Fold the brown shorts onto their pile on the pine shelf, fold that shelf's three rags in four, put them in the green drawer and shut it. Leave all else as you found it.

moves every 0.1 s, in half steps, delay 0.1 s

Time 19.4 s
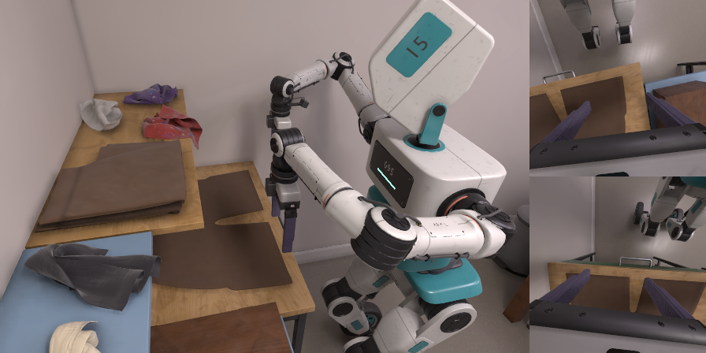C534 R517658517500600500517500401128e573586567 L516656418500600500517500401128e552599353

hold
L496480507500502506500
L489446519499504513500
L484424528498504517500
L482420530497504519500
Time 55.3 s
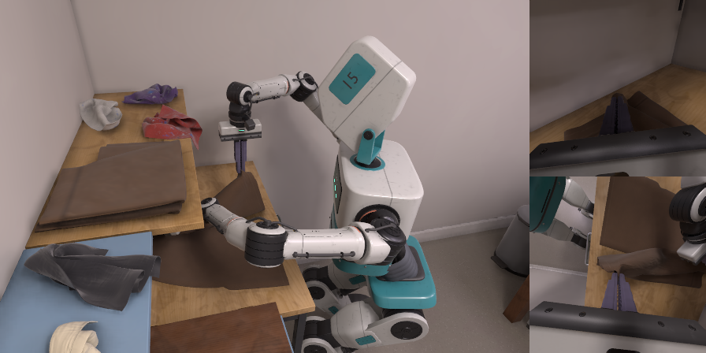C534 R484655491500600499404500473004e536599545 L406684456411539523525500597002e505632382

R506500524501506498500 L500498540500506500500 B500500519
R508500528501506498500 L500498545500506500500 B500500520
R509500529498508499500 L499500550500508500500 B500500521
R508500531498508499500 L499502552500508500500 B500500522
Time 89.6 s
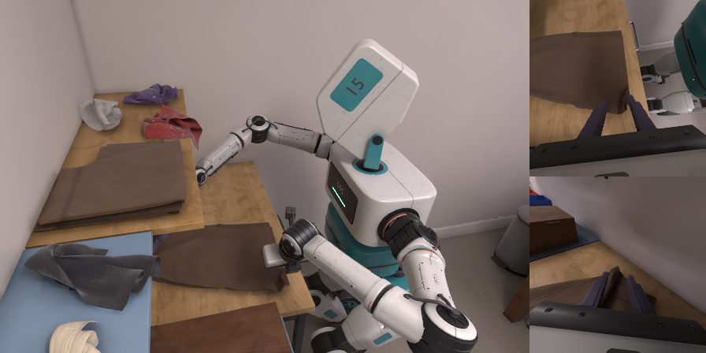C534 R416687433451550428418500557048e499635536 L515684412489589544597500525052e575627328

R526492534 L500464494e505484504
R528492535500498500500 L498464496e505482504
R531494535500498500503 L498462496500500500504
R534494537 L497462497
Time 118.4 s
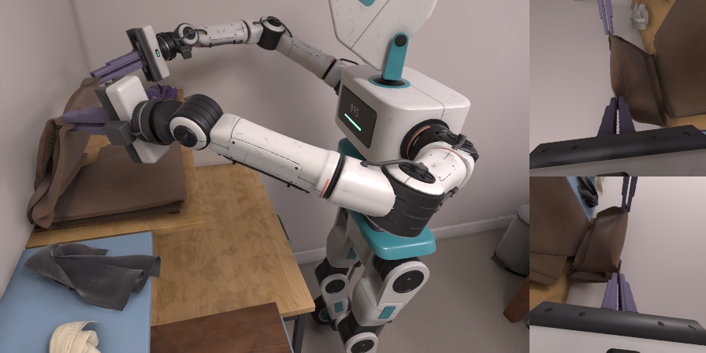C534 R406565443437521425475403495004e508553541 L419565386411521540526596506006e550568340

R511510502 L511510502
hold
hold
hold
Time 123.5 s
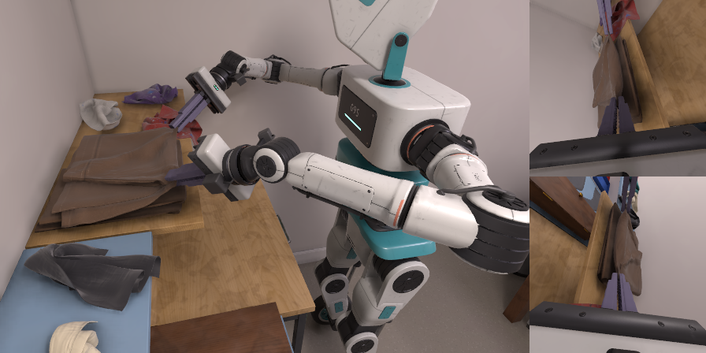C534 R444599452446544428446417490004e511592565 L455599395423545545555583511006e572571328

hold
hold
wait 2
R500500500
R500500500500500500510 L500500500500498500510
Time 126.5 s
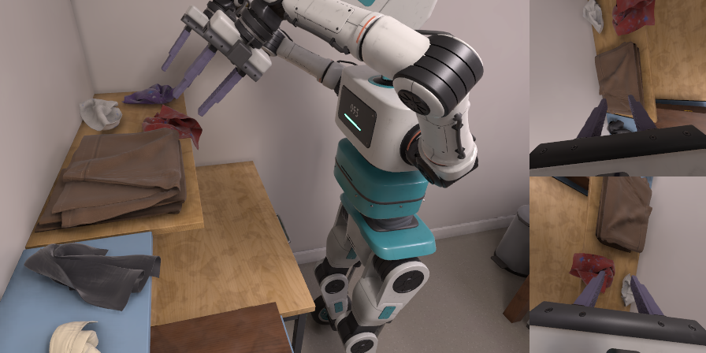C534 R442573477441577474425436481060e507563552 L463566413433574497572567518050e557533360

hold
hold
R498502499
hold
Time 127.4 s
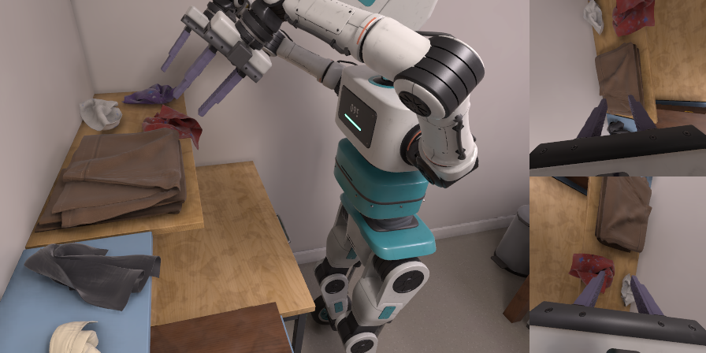C534 R441573478440576476425436484060e507563552 L463567415431572502571568517050e559534357

R499500510497514495500 L504510535515520513500
R496502510497514495500 L505512536515522510500
R496502510498516496500 L505512536515522510500
R498502509498516496500 L504512535515522513500
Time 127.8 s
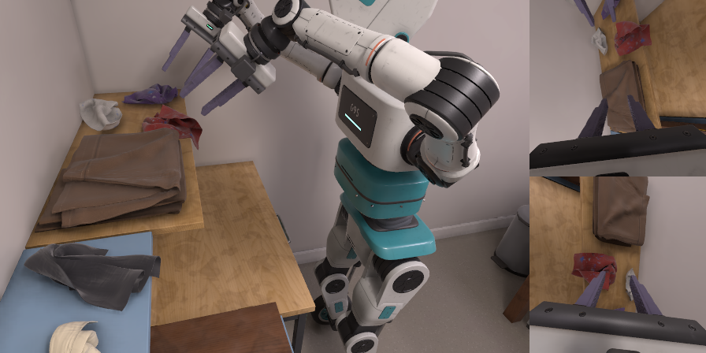C534 R441574480441578481421439494057e507561550 L464569423426564521567573514047e560540350

R498502509498514496500 L505514534515522513500
R498502509497514497500 L506516532514522512500
R498502509497516497497 L504516532514520512497
R498504506498516496500 L504514532515520510500
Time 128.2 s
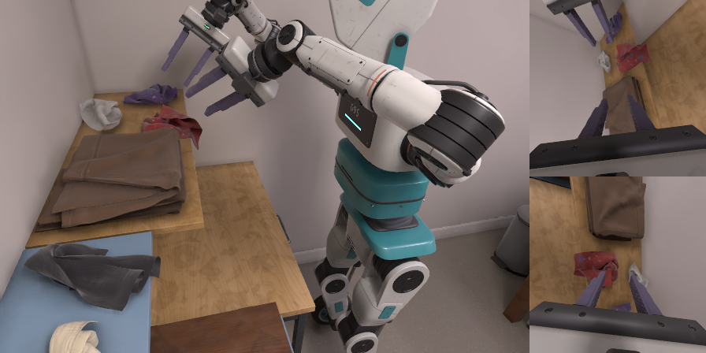C534 R441574482441579486420441503057e507561549 L465572430425555538563577512047e560546345

R498504506498514496500 L505516531515522510496
R498504506498514496500 L506518529515522513500
R498502506498514496500 L506518529515522513500
R498504506498514496500 L505518528514522512500
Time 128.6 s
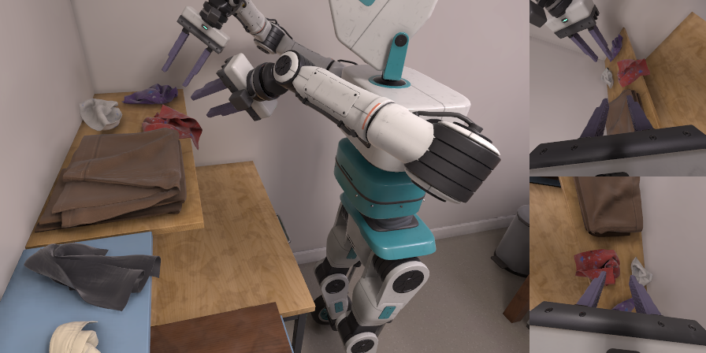C534 R440575483442581491419443513054e506560547 L466575437428543555557581511043e559555340

R498506506497516495500 L503518527514520512500e495534488
R498506506497516495500 L505518528515520513500e494536489
R497504503497514497497 L505520525514520512497e489540491
R499504502497514497500 L501520520507516517500e488534495
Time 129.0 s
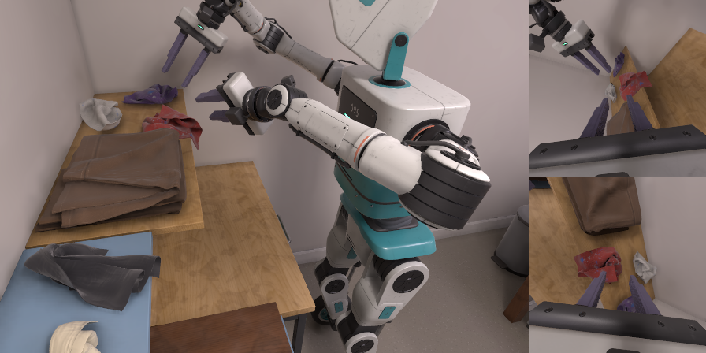C534 R440576485445583497419447525054e506559544 L468580444436528572550586511043e557565336

R497506503498514496500 L500522518500510521496
R496506505498514496500 L501528520496506526500
R497506503498514496496 L501530520493506526500
R499506502498516496500 L500530516493504526500
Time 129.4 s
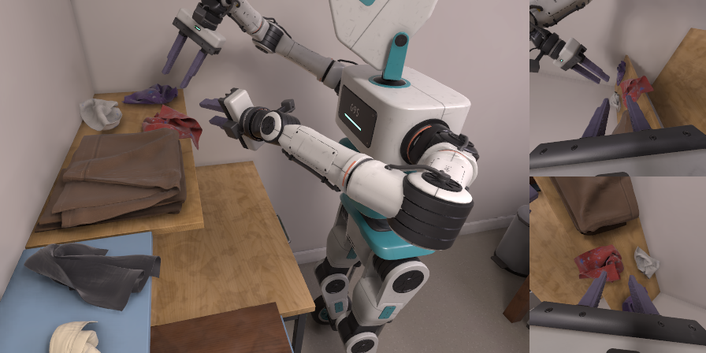C534 R439577485447585501421450535050e505558541 L468585448438518576536593508039e554575336

R499506502498516496500e502488489 L500530516495504527500
R497506503498514496500 L498534514495504527500
R496506502497514497500e504486493 L498534514494504529497
R496508502495516496500 L500536516492504527500
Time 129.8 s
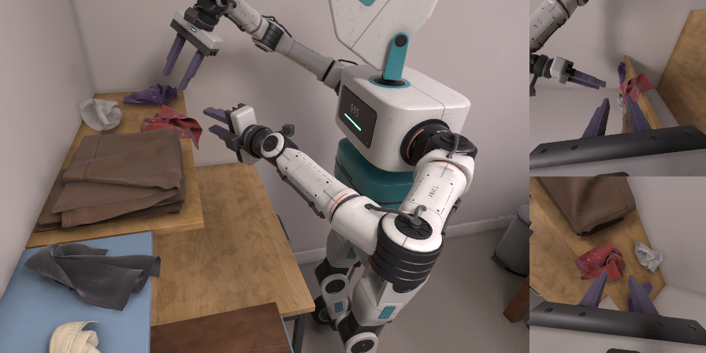C534 R439578486450586505423453543050e505556539 L468591451438510578519598503039e552589336

R499506502497514495497e502488489 L501538514493504526500
R499508502498514496500 L499538513495504527500
R497508500498514496500 L501536514495504527500e507580519
R497510500498514496500 L500536516493504526500
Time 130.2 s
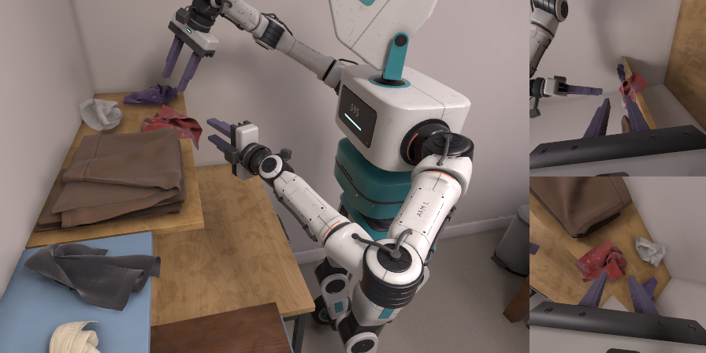C534 R438580486454588510428456554050e505554536 L468601454439499580495600497036e552609340

R497508500497514497495e501492487 L498536514493504526497
R496508502497516497500e501492487 L500534516494504529500
R497506500498516496500e500496484 L501532514494504529500
R497508500498514496500 L501532514493504526500
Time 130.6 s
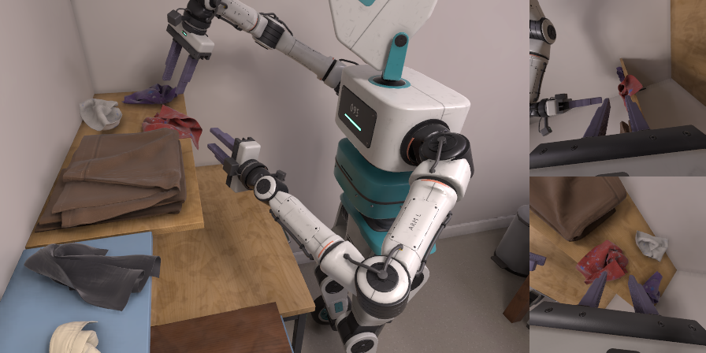C534 R437582486457589512433459562050e505553534 L468607457443492581477597493036e553618343

R497510500500514497496e500492484 L500530516493504526500e498524517
R496514502505512497500e501490477 L498526514493502526500e496520517
R496514499508510497500e499492470 L495524515493500526500e496522520
R494518498510512498500 L491524513495498527500e493522523
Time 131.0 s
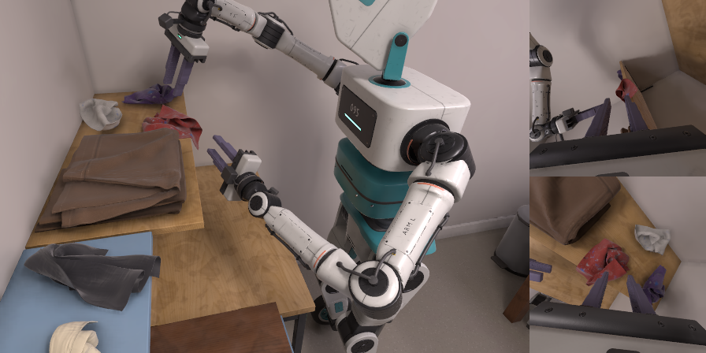C534 R436585486462590519439460569043e505551528 L468614461447484584455589489033e552626349

R494520495510512498500 L487522512495498527500
R494526495511510496500e497500460 L482522511493498526500
R492526493513510498497e500496460 L481522510493498526500e480506523
R492526491511510499500e499502459 L478520510495498527500e476498524
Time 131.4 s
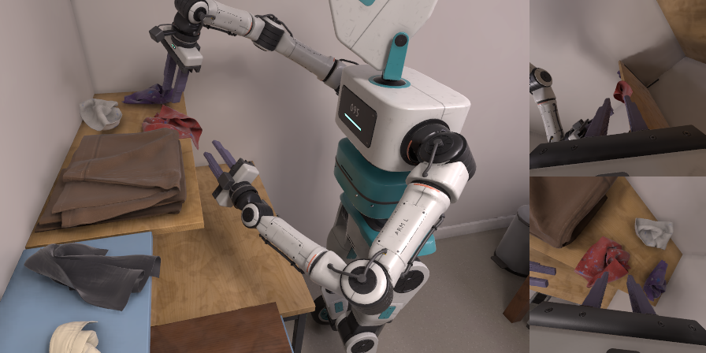C534 R435590485466589529444456570043e504551519 L465619464451477584438577485033e549629354

R492530491510512498500 L475518510495498527500e474496527
R492532491510512498500 L477520512493498526500e472496529
R494528492510510498500 L478516510493498526500e474496527
R497516495 L486510504497500516500
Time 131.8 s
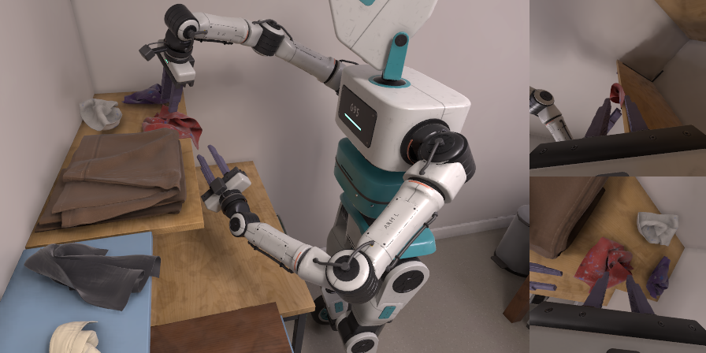C534 R433596483471587539450451571040e503555509 L459624466455470584423561481033e543628360

L496504502499500504500
R500500500500500500500
hold
R500500500 L498500499
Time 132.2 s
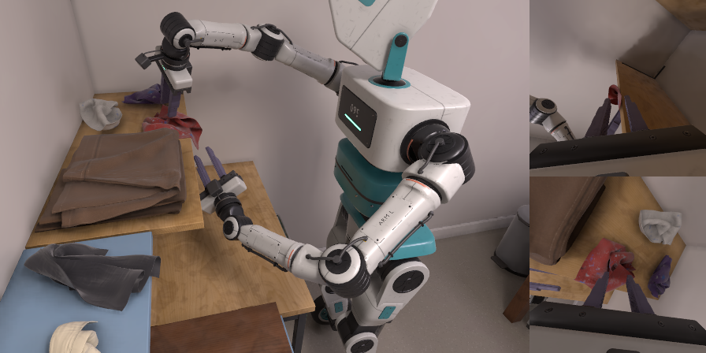C534 R433597483472587541451450571040e503555508 L458624467457469585420557480033e543628361

hold
hold
R500498500
hold
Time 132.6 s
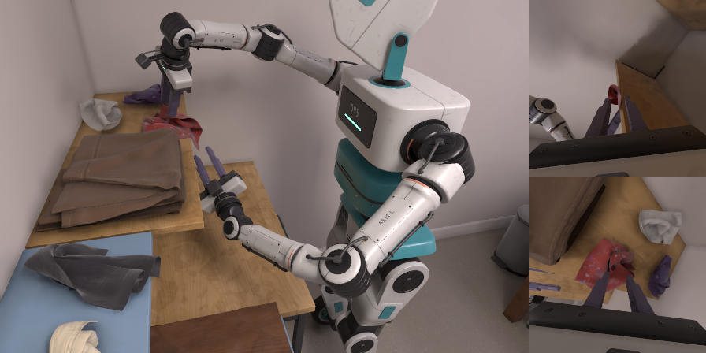C534 R433597483472587541450450571040e503555508 L458624467456469585421557480033e543628361

hold
hold
R498510506 L495496512e491492508
R494522510 L487492524e478484516
R490528515 L484488531e474482520
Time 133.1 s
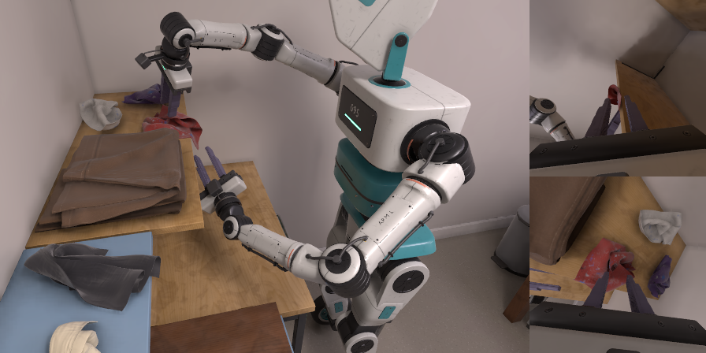C534 R433599483472587541450450571040e502556510 L458624468456469585421557480033e540626363

R490528515 L485490529e476484522
R492526512 L486490528
R492524509 L486490525
R493514508 L491494516
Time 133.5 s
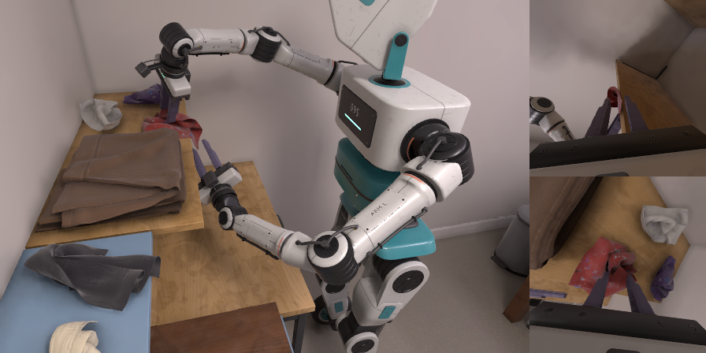C534 R431604486472587541450450571040e501558512 L455622474457469585421557480033e537624367

hold
R501500498500500500497 L500500500
R501500498500500500496
R500500500500500500509
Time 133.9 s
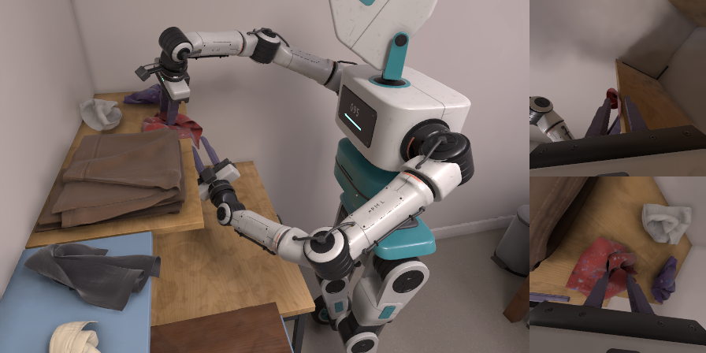C534 R430606487472587541451450571040e501559513 L453621476456469585421557480033e536624368

hold
hold
hold
R500500500500500500492 L500500500500500500493
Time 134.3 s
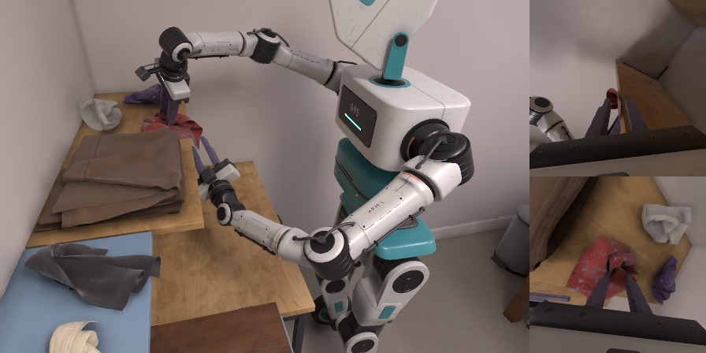C534 R430606487472587541451450571039e501559513 L453621476456469585421557480033e536624368

hold
hold
hold
hold
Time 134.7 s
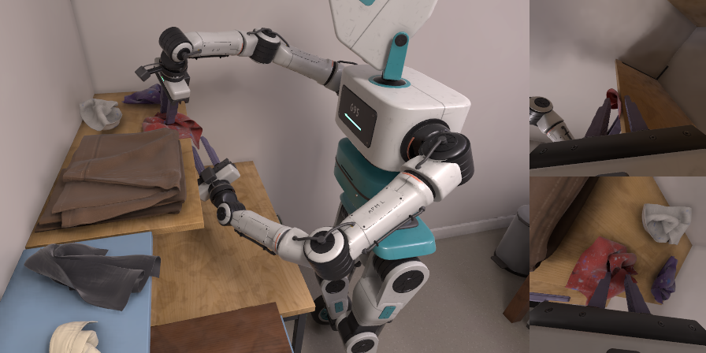C534 R430606487472587541451450571032e501559513 L453621476456469585421557480027e536624368

hold
R500500500500500500492 L500500500500500500493
hold
hold
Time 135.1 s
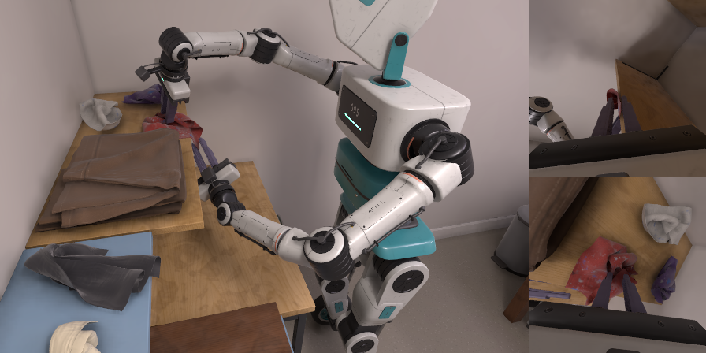C534 R430606487472587541451450571024e501559513 L453621476456469585421557480019e536624368

hold
R500500500500500500492 L500500500500500500494
hold
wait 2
R500500500500500500493 L500500500500500500495
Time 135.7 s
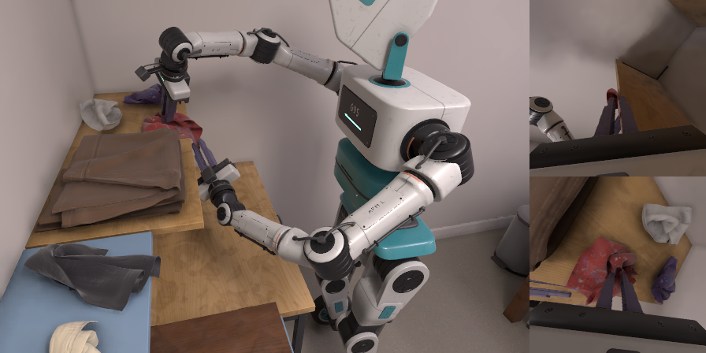C534 R430606487472587541451450571016e501559513 L453621476456469585421557480013e536624368

hold
hold
hold
R500500500500500500495 L500500500500500500494
hold
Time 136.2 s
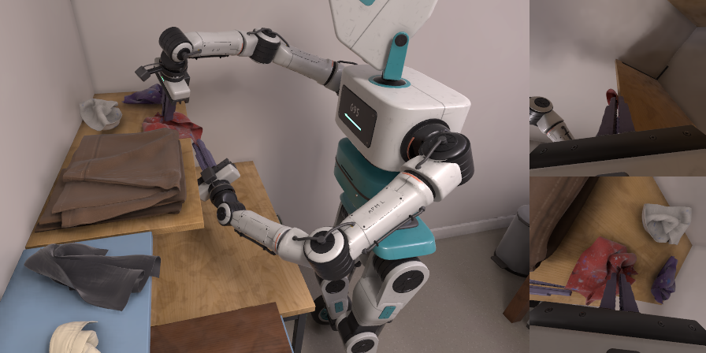C534 R430606487472587541451450571003e501559513 L453621476456469585421557480002e536624368

hold
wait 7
R507474501496508502500 L506500500502500489500
R513450503490516502500 L513502498507500477500
R517442504487520502500 L515502495508500473500
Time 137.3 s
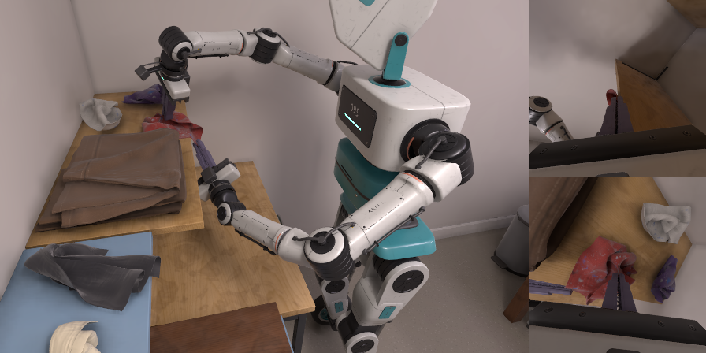C534 R431602487473587540454451574003e502556513 L454621476455471584424562481002e537624367

R519454506489520504500 L515502495507500474500
R520470504489520504500 L515500495507500474500
R520484504490522502500 L517502493508500473500
R523490501490520502500e509480514 L517502493508498473500
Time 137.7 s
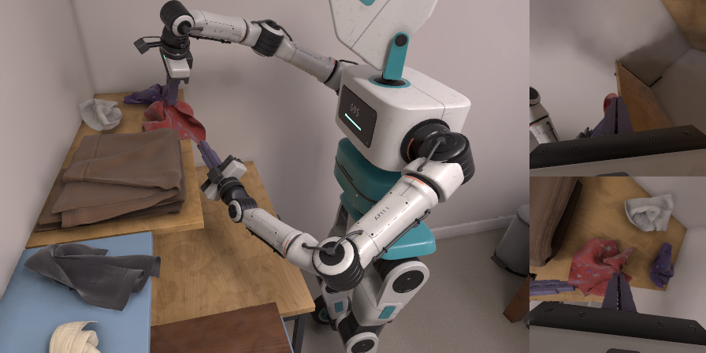C534 R435593488476590536467458584003e503553514 L458621475449476583439578485002e541627362

R527494500490520502500e514476520 L516498490508496473500
R530496502487520502500e513476527 L519496490508496475500
R530498502487520502500e513476530 L518496489508496475500
R531498501487520502500e515476529 L518494489510496474500
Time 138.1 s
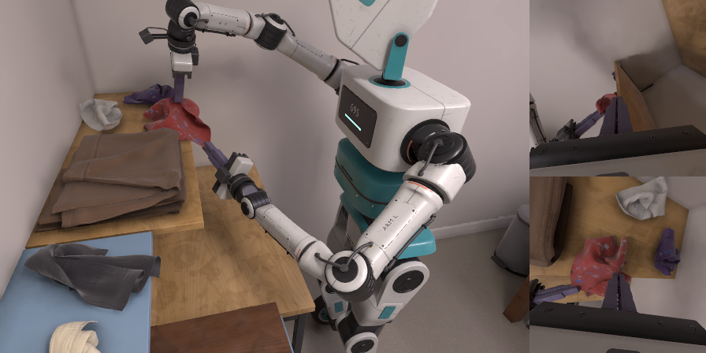C534 R441592488479593532482464592003e506547520 L462621472442482580456589488002e549634360

R533498499487520502500 L520494489510496474500
R534498500487520502500 L522492487508496475500
R533500499489520501500e513486527 L520492486508494475500
R530500499490520502500e517480523 L517494486508494473500
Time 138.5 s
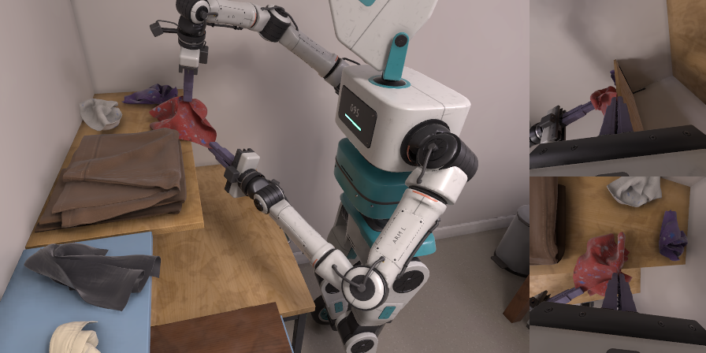C534 R449592488482595526497473596003e509544527 L466619470437490577475597493002e560648367

R530500499490520502500e515484526 L517494483508494473500
R530500499487520502500e512492529 L519494485510496474500
R527502500487520502500e510496528 L519496485508496475500
R527504497487520502500 L519496485507494474500
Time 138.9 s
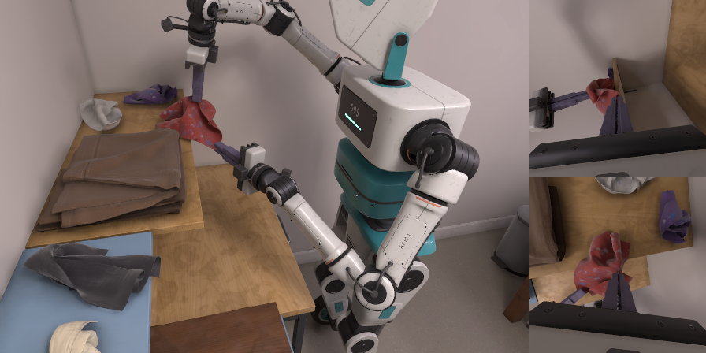C534 R455592488483596521512481597003e512541533 L470618466433498574496600499002e567654374

R525506495490520502500 L519496482505494473500
R524510497490520502500 L519494482505496473500
R524514497487520502500 L520494480505496473500
R524516497487520502500 L520494480505494473500
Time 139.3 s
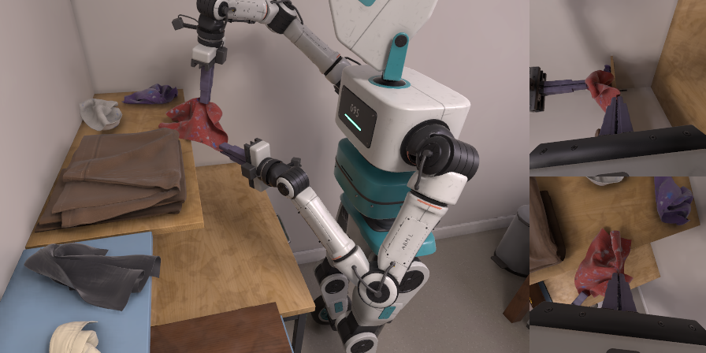C534 R461594487484598515528490596003e514541539 L475617462431509572516599503002e569656377

R525518495487520502500 L521494481505494473500
R524520494490520502500 L520494480505494473500
R522520496490520502500 L518496479505496473500e488496508
R522522496487520502500 L518498479505496473500
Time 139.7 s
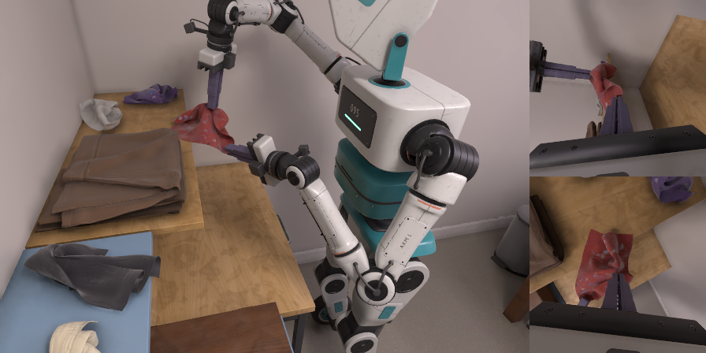C534 R466598486484598509542499591003e516542545 L479616458431521569536593508002e567656379

R522522496487520502500 L520498480504494474500
R521522494489520504500 L517500480504494474500
R519522493490520502500 L517504480505496473500
R521524494489520501500e503516524 L517504480502496473500
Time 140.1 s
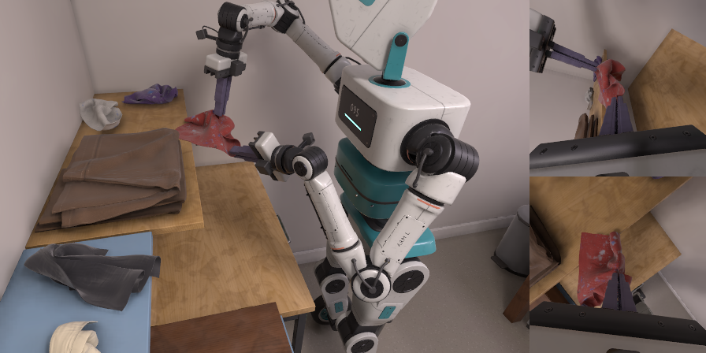C534 R470602485482598503554507584003e517543549 L483616454433531568552585513002e564655379

R521524494487520502500 L516506479501496472500
R518526494489520504500 L514508481501496472500
R518526494490520502500 L516512482500496473500
R518528494490520502500 L516514482500494473500
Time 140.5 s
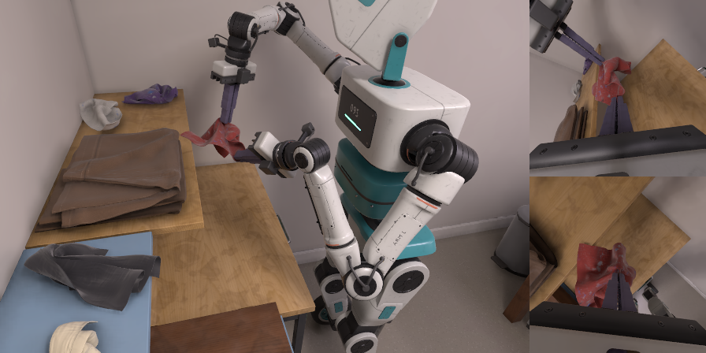C534 R475609484480598497567516572003e518546555 L487617449440544567570570516002e557651378

R518530494487520502500 L514514481501494472500e479486503
R519532493487518502500 L514514481501496472500
R517534493489520504500 L516516482501496472500e482480484
R517536493489520504500 L516520482499496470500e485474466
